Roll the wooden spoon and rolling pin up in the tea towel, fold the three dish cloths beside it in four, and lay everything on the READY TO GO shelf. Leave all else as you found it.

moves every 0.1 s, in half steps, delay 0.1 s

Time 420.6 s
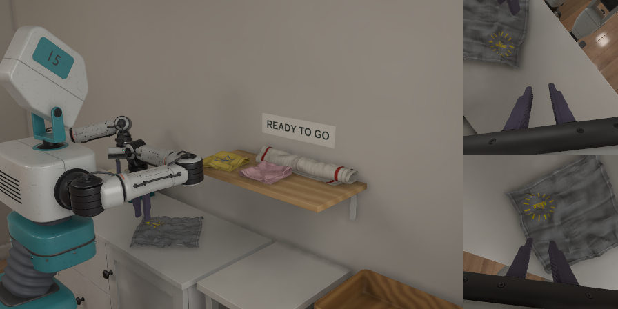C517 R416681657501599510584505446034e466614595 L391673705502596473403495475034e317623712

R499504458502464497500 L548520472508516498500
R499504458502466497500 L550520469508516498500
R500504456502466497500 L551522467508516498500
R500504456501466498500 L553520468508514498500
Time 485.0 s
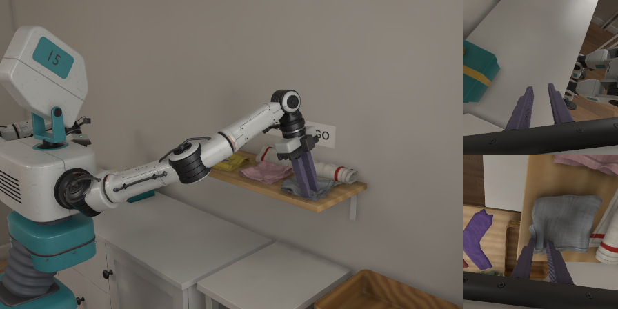C517 R553622563529596501566480572025e473589532 L354660718541585466478474406031e268617695

R500500500500500500497
hold
R500500500500500500497
hold
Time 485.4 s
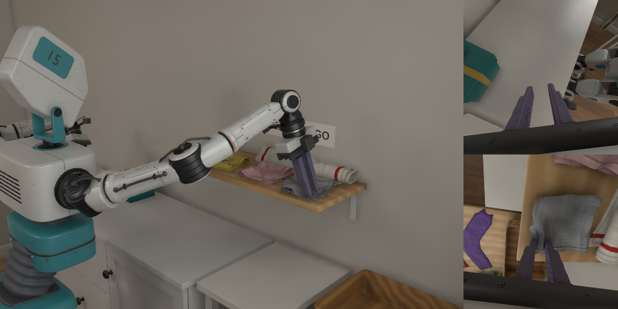C517 R553622563529596501566480572019e473589532 L354660718541585466478474406031e268617695

R500500500500500500497
hold
R500500500500500500497
hold
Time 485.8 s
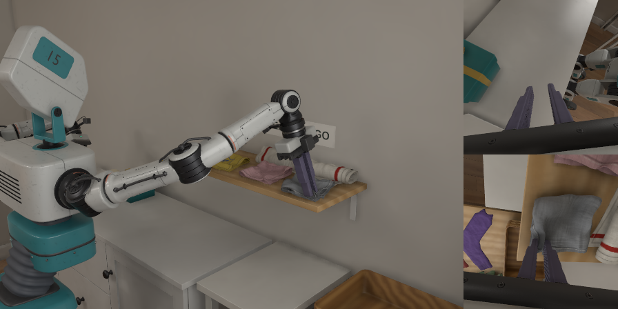C517 R553622563529596501566480572013e473589532 L354660718541585467478474406031e268617695

R500500500500500500497
hold
R500500500500500500497
hold
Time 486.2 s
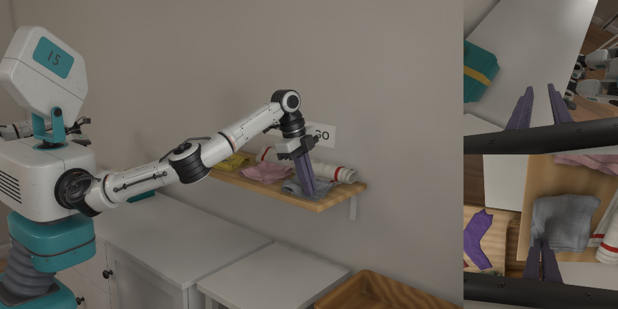C517 R553622563529596501566480572005e473589532 L354660718541585467478474406031e268617695

hold
R500492500501500498500
R499480497
R496464495502500497507
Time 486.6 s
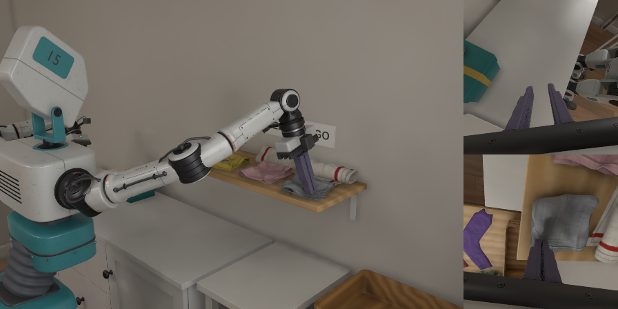C517 R553620563529596501566479572003e473588531 L354660718541585466478474406031e268617695

R492452493503498495500
R489442491506498494500
R488436489507498492500
R485428487508498491500
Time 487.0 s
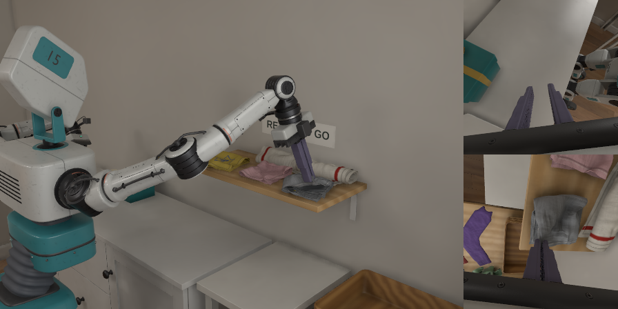C517 R551609561533594505564474572003e471585531 L354660718541585466478474406031e268617695

R481424485509498489500
R477424484508498486500
R477430484508496486500
R473444482509496489500
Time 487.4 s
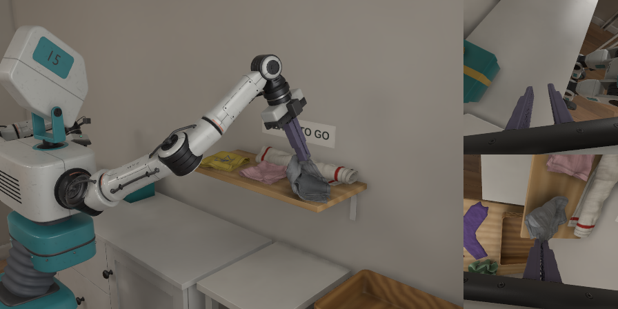C517 R546593558542590511560464572003e468581526 L354660718541585466478474406031e268617695

R470460480509496489500
R465478477509498492500e486520448
R457492478510498494500e486530444
R448500482510496494500e488540445
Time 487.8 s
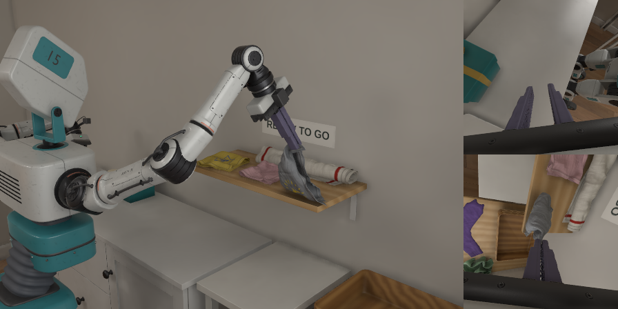C517 R539585554548586518555454570003e465583517 L354660718541585466478474406031e268617695

R441504482509496496500
R441506482508498498500
R446506485508498498500
R456506489505498499500
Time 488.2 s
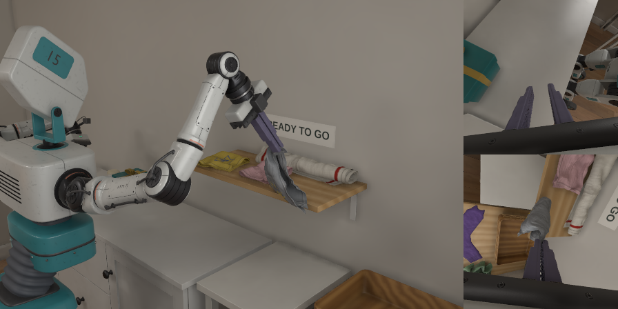C517 R527586550552582525551447568003e462592506 L354660718541585466478474406031e268617695

R467504493e493516484
R483502497502500501500e493504489
hold
hold
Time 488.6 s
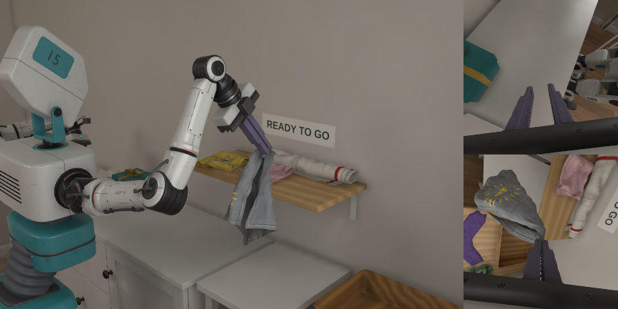C517 R521587549552581527550445567003e461597502 L354660718541585466478474406031e268617695

hold
hold
hold
hold
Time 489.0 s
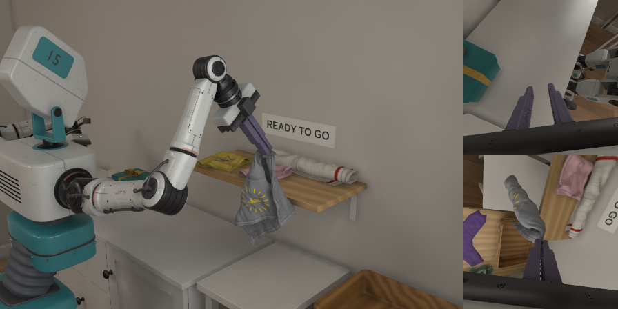C517 R521587549552581527551445567003e461597502 L354660718541585466478474406031e268617695

hold
hold
hold
hold
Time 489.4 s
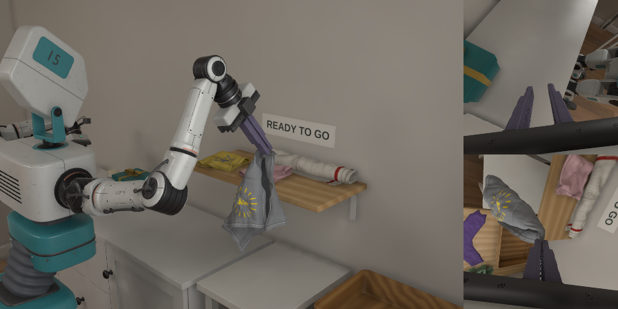C517 R521587549552581527551445567003e461597502 L354660718541585466478474406031e268617695

hold
hold
hold
hold
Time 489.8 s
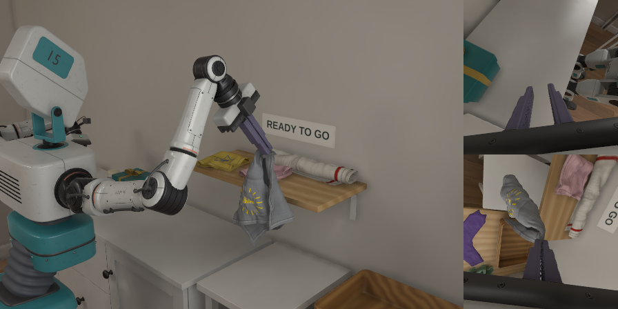C517 R521587549552581527551445567003e461597502 L354660718541585467478474406031e268617695

hold
hold
hold
hold
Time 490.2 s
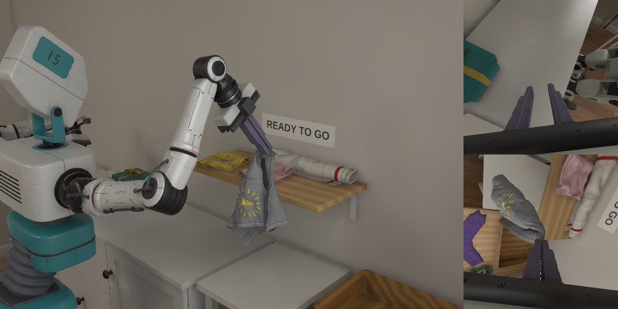C517 R521587549552581527551445567003e461597502 L354660718541585467478474406031e268617695

hold
hold
hold
hold
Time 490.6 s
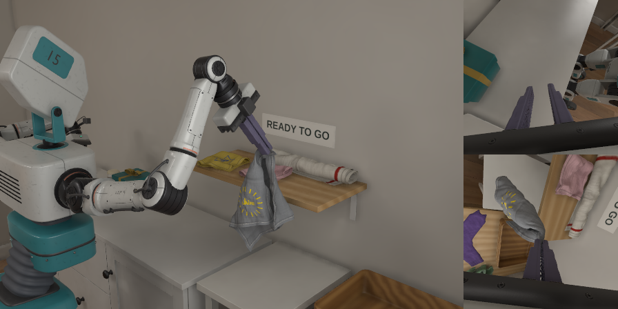C517 R521587549552581527551445567003e461597502 L354660718541585467478474406031e268617695

hold
hold
hold
hold
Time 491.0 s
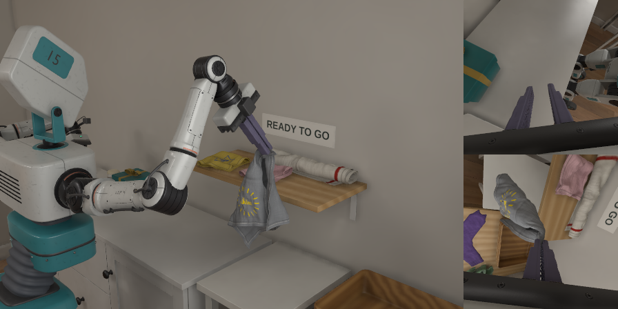C517 R521587549552581527551445567003e461597502 L354660718541585467478474406031e268617695

hold
hold
hold
hold
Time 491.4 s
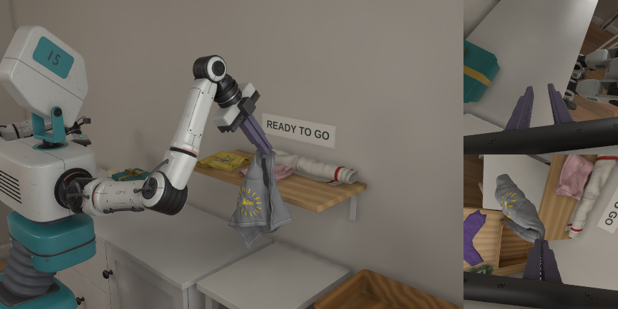C517 R521587549552581527551445567003e461597502 L354660718541585466478474406031e268617695

hold
hold
hold
hold
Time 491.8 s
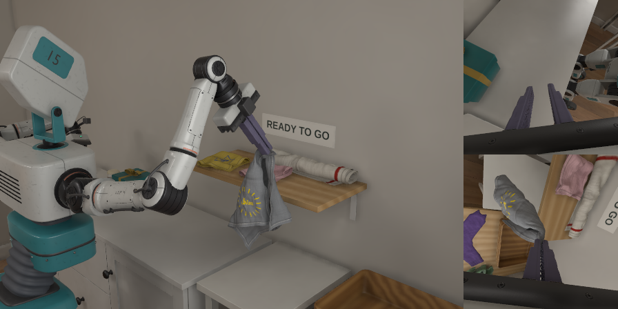C517 R521587549552581527551445567003e461597502 L354660718541585466478474406031e268617695

hold
hold
hold
hold
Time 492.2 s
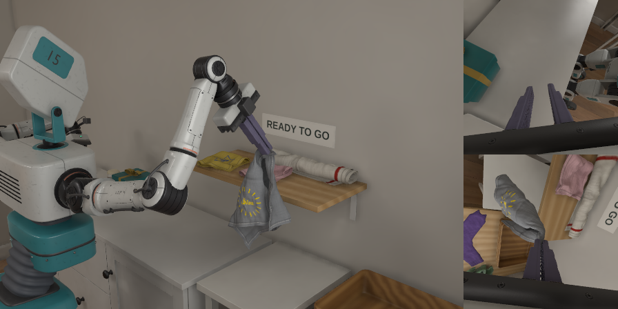C517 R521587549552581527551445567003e461597502 L354660718541585467478474406031e268617695

hold
hold
hold
hold
